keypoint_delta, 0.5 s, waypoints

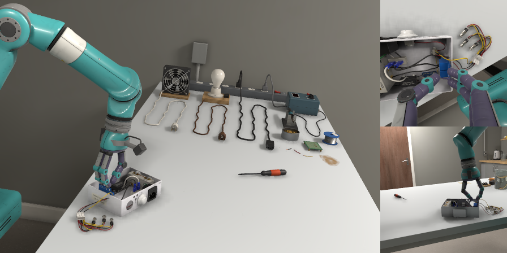R -139 505 985, -8 99 -12, -57 -14 -81, 11, tips 0 -13 122, 10 13 123, -10 12 123. Camera 573, 4 34 94, 99 -11 0

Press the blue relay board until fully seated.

R499506500500499496504501503t500501500i500500500m500501500
